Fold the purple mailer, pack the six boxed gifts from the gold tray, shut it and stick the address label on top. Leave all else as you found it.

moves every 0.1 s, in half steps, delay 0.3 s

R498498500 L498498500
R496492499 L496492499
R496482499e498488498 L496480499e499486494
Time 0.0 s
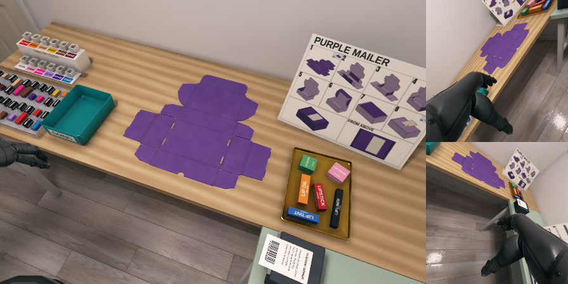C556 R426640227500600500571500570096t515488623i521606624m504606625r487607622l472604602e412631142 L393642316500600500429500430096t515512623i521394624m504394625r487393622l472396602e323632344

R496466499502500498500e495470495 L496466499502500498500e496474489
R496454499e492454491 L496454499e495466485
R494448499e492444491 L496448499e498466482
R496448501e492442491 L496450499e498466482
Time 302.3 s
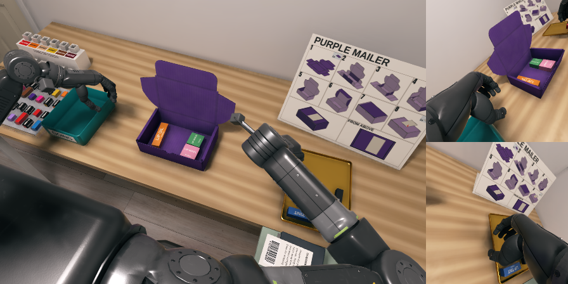C556 R548662339500600500581500559036t514522624i521572625m504572625r487572622l473575610e570617256 L422654386526596490425514436036t515479624i521428625m504428625r488427622l472425609e345645324

R547500480500538500500e504492499
R547500480500538500500
R545500480500538500500
R545502480500538498500
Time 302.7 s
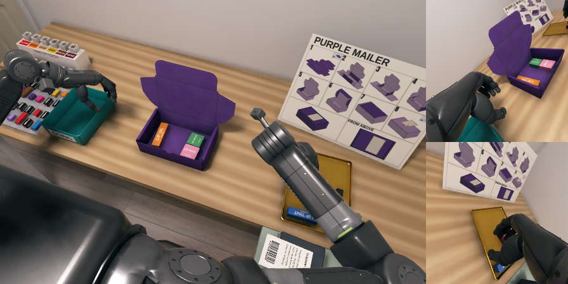C556 R559662335500600500594500533036t514522624i521572625m504572625r487572622l473575610e570616255 L422654386526596490425514436036t515479624i521428625m504428625r488427622l472425609e345645324

R543506481500538498500
R545514482500534500500
R557536478498522500500
R564554472
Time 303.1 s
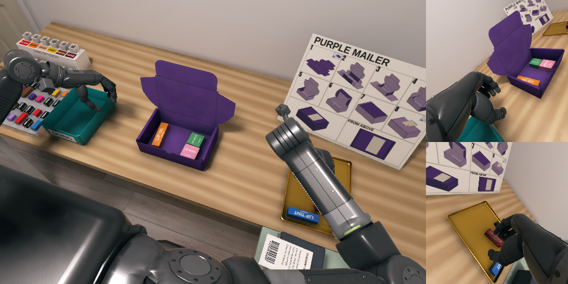C556 R569663331500600500600500505036t514522624i521572625m504572625r487572622l473575610e571616255 L422654386526596490425514436036t515479624i521428625m504428625r488427622l472425609e345645324

R543540479
R515512493
R500498500
hold
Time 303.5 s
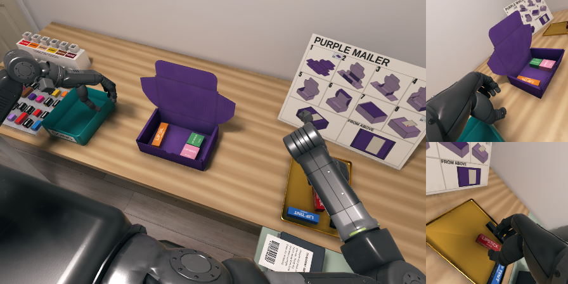C556 R581670326500600499599500488036t514522624i521572625m504572625r487572622l473575610e571616252 L422654386526596490425514436036t515479624i521428625m504428625r488427622l472425609e345645324

hold
hold
R498500500
R496500503
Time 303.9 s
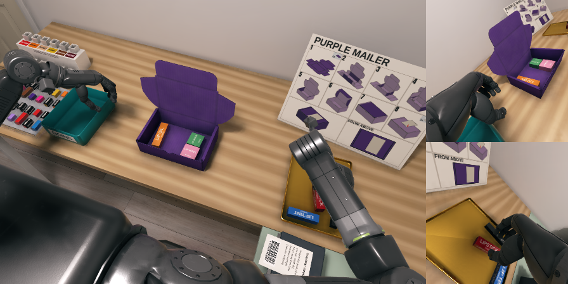C556 R583672325500600499599500488036t514522624i521572625m504572625r487572622l473575610e571616251 L422654386526596490425514436036t515479624i521428625m504428625r488427622l472425609e345645324

hold
hold
hold
R498524498502498500500
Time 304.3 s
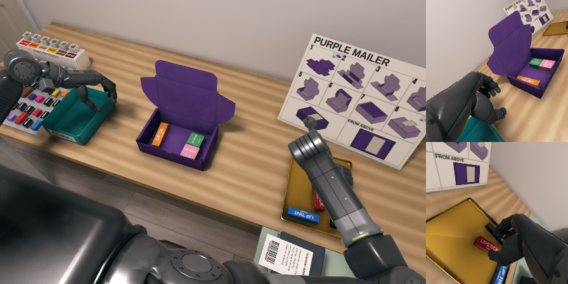C556 R583672325500600499599500488036t514522624i521572625m504572625r487572622l473575610e571616251 L422654386526596490425514436036t515479624i521428625m504428625r488427622l472425609e345645324

R498548498502496500500
R498556498500496500500
R500546498e495512503
R500528500e497504505
hold
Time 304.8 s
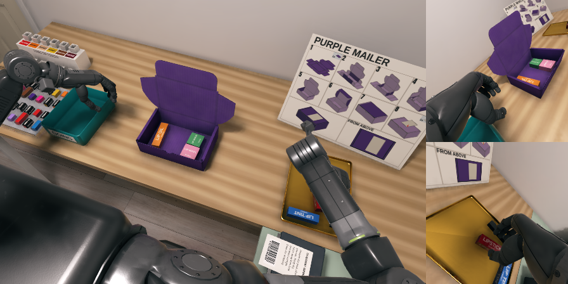C556 R582677325500600500599500490036t514522624i521572625m504572625r487572622l473575610e570618251 L422654386526596490425514436036t515479624i521428625m504428625r488427622l472425609e345645324

hold
Rt501503500i500497500m500498500r500497500l500499500
Rt501509500i500492500m500492500r500491500l500493500
Rt500511500i500488500m500488500r500489500l500490500
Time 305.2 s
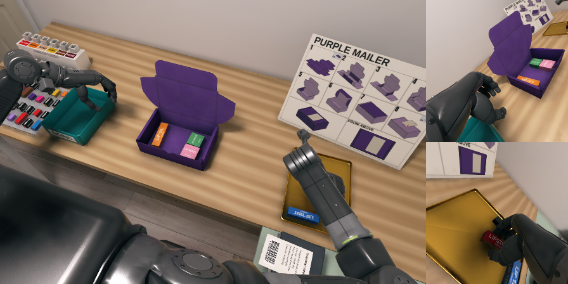C556 R582684325500600500600500490036t514522624i521572625m504572625r487572622l473575610e569620251 L422654386526596490425514436036t515479624i521428625m504428625r488427622l472425609e345645324

Rt500505499i500498500m500499500r501495500l500494500
Rt500499500i500499500m500499500r501498500l500499500
Rt500506498i499497499m500499499r500499499l500496500
Rt501512497i499492498m500495499r500497499l500494500
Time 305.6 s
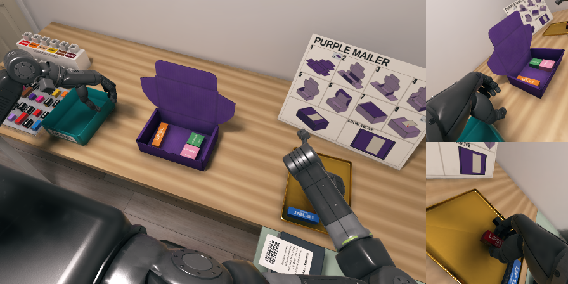C556 R582684325500600500600500490021t515528625i521565626m504564626r487564622l473567610e569620251 L422654386526596490425514436036t515479624i521428625m504428625r488427622l472425609e345645324

Rt501518495i499490497m500495498
R498494500
R498476500i500490497
R500454500
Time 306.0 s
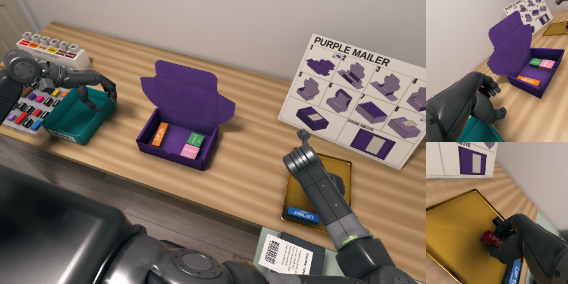C556 R582684325500600500600500490020t515529624i521565625m504564625r487563621l473563610e569620251 L422654386526596490425514436036t515479624i521428625m504428625r488427622l472425609e345645324

R500432500
R500424500
R498448500
R500480498
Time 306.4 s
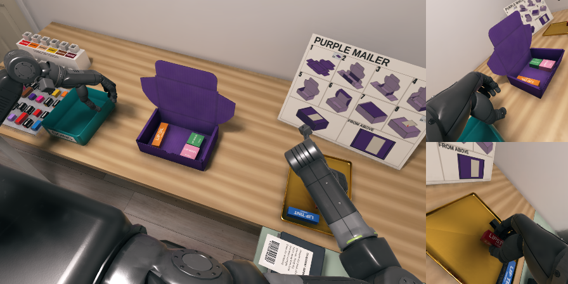C556 R582677325500600500600500490019t516530624i521564625m504564625r487563622l473561610e570618251 L422654386526596490425514436036t515479624i521428625m504428625r488427622l472425609e345645324

hold
hold
R478496511500484500500
R457494519500468500500
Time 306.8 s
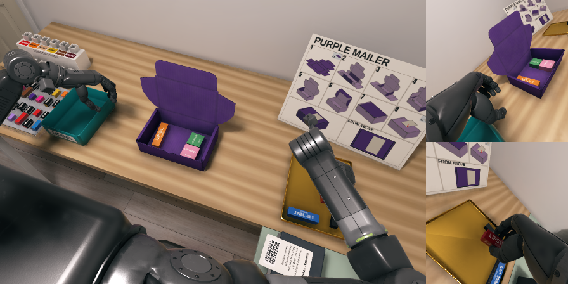C556 R582669325500600500600500490019t516530624i521564625m504564625r487563622l473561610e571614250 L422654386526596490425514436036t515479624i521428625m504428625r488427622l472425609e345645324

R447492521500462500500
R449492519500462500500
R449492521500460500500
R449492521500460500500
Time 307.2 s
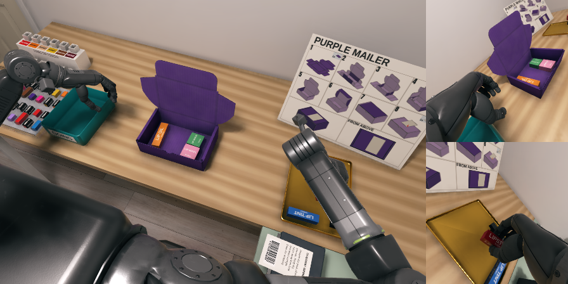C556 R577668328500600500600500506019t516530624i521564625m504564625r487563622l473561610e571614250 L422654386526596490425514436036t515479624i521428625m504428625r488427622l472425609e345645324

R447492521500462500500
R447492521500462502500e503494504
R449492521500462502500
R451490520500462500500
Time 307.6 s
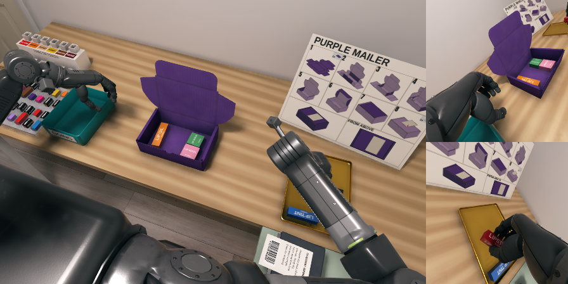C556 R565667332501600500594499534019t516530624i521564625m504564625r487563622l473561610e571614250 L422654386526596490425514436036t515479624i521428625m504428625r488427622l472425609e345645324

R449492521500460500500
R450492523500460500500
R449492521500462500500
R449492521500462502500t499516495m500496499
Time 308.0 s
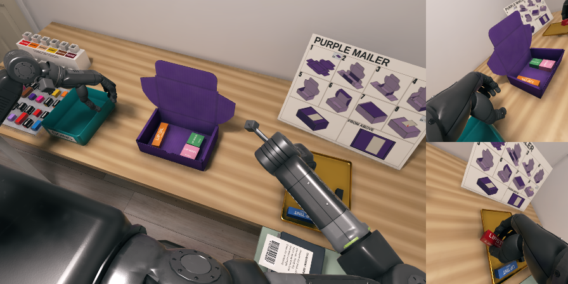C556 R554665336500600500580500560019t516530624i521564625m504564625r487563622l473561610e571614251 L422654386526596490425514436036t515479624i521428625m504428625r488427622l472425609e345645324

R449492521500462502500
R449492521500462500500
R449492521500462500500
R449492521500460502500
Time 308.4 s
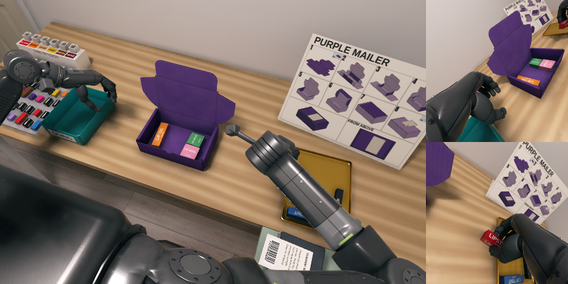C556 R543664341500600499560500580019t515530624i521564625m504564625r487563622l473561610e571615253 L422654386526596490425514436036t515479624i521428625m504428625r488427622l472425609e345645324

R449492521500460502500
R449492521500462500500e499498525
R449492521500462500500
R451492520500462500500
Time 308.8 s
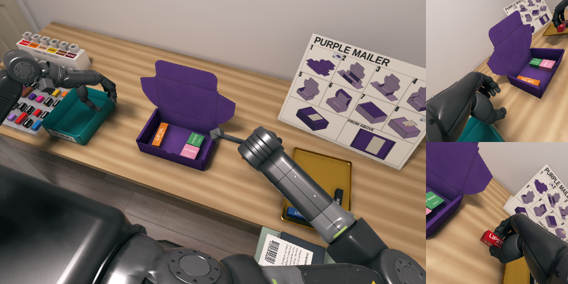C556 R532663345500600499534500594019t515530624i521564625m504564625r487563622l473561610e570616257 L422654386526596490425514436036t515479624i521428625m504428625r488427622l472425609e345645324

R451494520500462502500
R449494521500462502500
R450494523500462500500
R452494522502462500500
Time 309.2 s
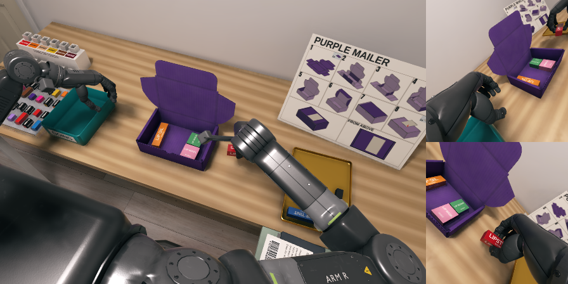C556 R521661350501600499505501600019t515530624i521564625m504564625r487563622l473561610e569617263 L422654386526596490425514436036t515479624i521428625m504428625r488427622l472425609e345645324

R452496522500460502500
R450496523500460502500
R452496524500462500500
R452496524500462500500
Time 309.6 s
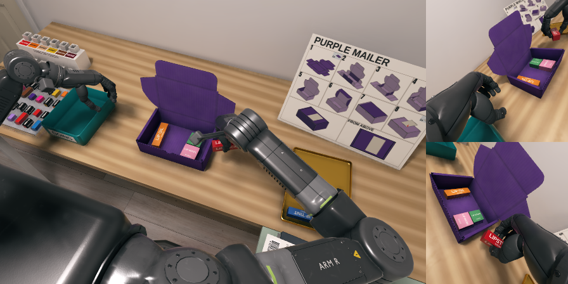C556 R510661354501600500476500597019t515530624i521564625m504564625r487563622l473561610e567618270 L422654386526596490425514436036t515479624i521428625m504428625r488427622l472425609e345645324

R452498522500462500500
R450498523500462502500
R450498523500462502500
R452496522500462500500
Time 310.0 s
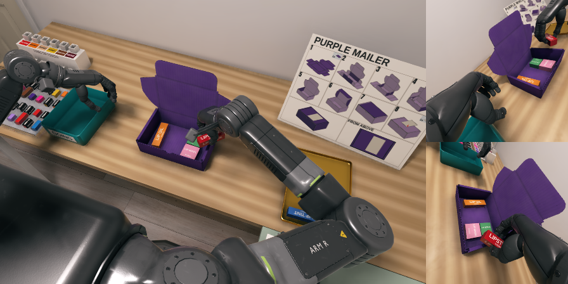C556 R500660360501600499449501586019t515530624i521564625m504564625r487563622l473561610e564619279 L422654386526596490425514436036t515479624i521428625m504428625r488427622l472425609e345645324

R454496524502462500500
R452496524500460500500
R452498522500460500500
R452498522500462502500
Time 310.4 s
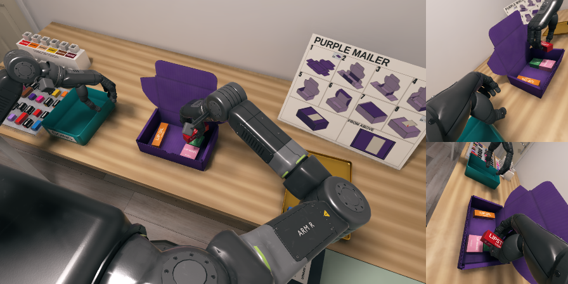C556 R489660365501600499427501568019t515530624i521564625m504564625r487563622l473561610e558619289 L422654386526596490425514436036t515479624i521428625m504428625r488427622l472425609e345645324

R459506519500464502500
R466518515502470500500
R477544509502482500500e473512518
R489570504
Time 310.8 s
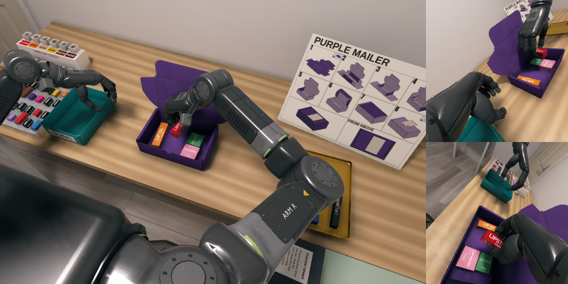C556 R478660370500600499410500544019t515530624i521564625m504564625r487563622l473561610e550619300 L422654386526596490425514436036t515479624i521428625m504428625r488427622l472425609e345645324

R498584500
R500584498
R501564496
R501538496t501512497i500493498m500497499
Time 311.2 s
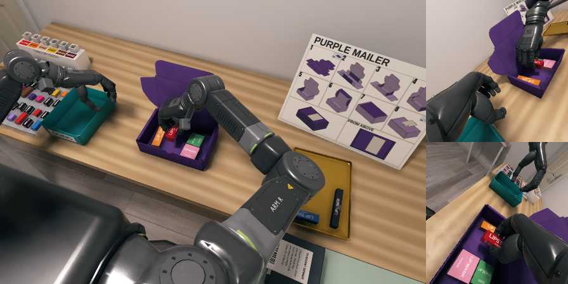C556 R474672372500600500406500534019t515530624i521564625m504564625r487563622l473561610e543622305 L422654386526596490425514436036t515479624i521428625m504428625r488427622l472425609e345645324

R502516498t500504499i500497499m500499499r500499500
Rt500499500i500501500m500501500r500501500l500501500
Rt500499500i500502500m500502500r500502500l500502500
Rt500499500i500502500m500502500r500503500l500503500
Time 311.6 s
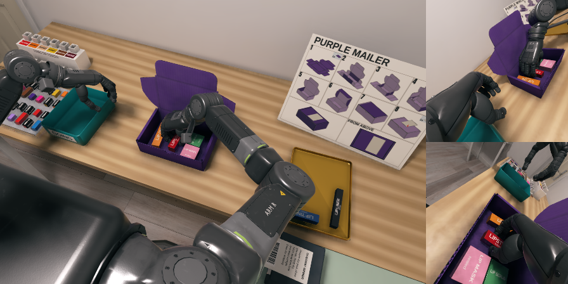C556 R474684372500600500406500534020t515530624i521564625m504564625r487563622l473561610e540629303 L422654386526596490425514436036t515479624i521428625m504428625r488427622l472425609e345645323

Rt500498500i500502500m500503500r500503500l500503500
Ri500502500
hold
Rt500499500r500502500l500505500
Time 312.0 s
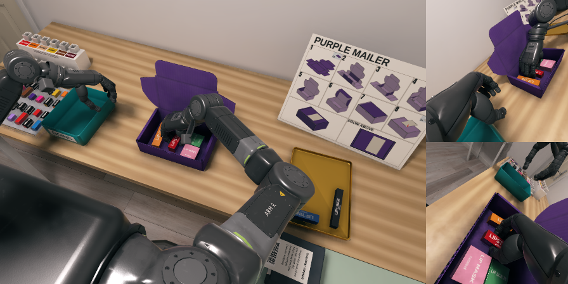C556 R474685372500600500406500534024t515528624i521567625m504566625r487566622l473564610e540629303 L422654386526596490425514436036t515479624i521428625m504428625r488427622l472425609e345645323

Rl500506500
hold
hold
hold
hold
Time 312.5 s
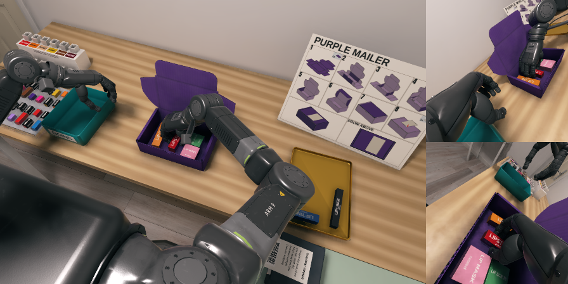C556 R474685372500600500406500534027t515526624i521568625m504568625r487568622l473569610e540629302 L422654386526596490425514436036t515479624i521428625m504428625r488427622l472425609e345645323

R504498497
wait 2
Rt500499500
hold
R502490498
R502454498t501499500
R502414498
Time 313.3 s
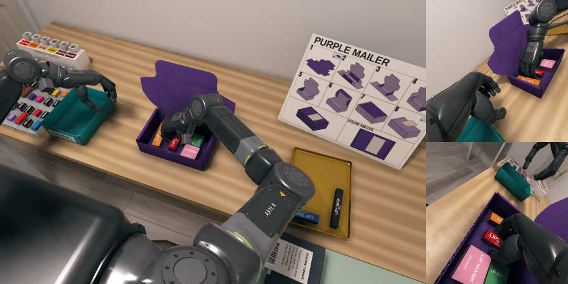C556 R474685372500600500406500534027t515526624i521568625m504568625r487569622l472570610e540629302 L422654386526596490425514436036t515479624i521428625m504428625r488427622l472425609e345645323

R505402495500498500500e525454511
R514412491
R539440480t500505499i500497499m500499500
R564468466t500501500i500499500r500499500l500499500
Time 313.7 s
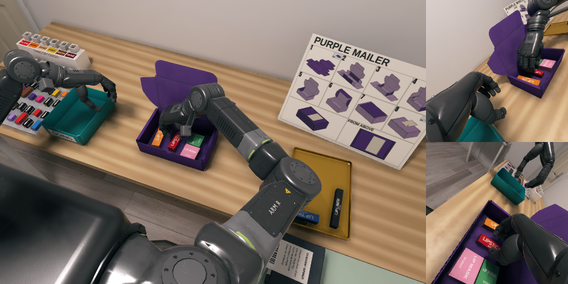C556 R474673372500600500406500534028t515525624i521568625m504568625r487569622l472571610e542626303 L422654386526596490425514436036t515479624i521428625m504428625r488427622l472425609e345645323

R585486456500502500500t500503500i500498500
R592492452t500506499i500497500m500499500
R596494449t500501500i500499500
R594494450498502500500t499498500i500501500m500500501
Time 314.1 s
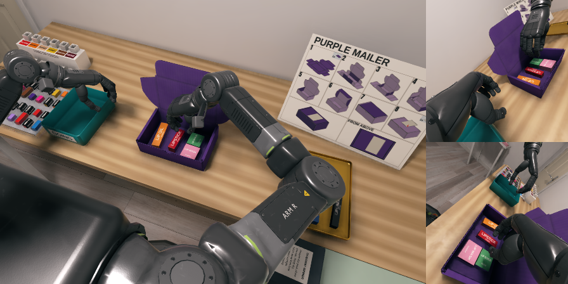C556 R484662367500600500406500533025t516527624i521567625m504567625r487568622l472570610e550619300 L422654386526596490425514436036t515479624i521428625m504428625r488427622l472425609e345645324

R594496452
R594496452t500497501e540476428
R594498452
R594500452
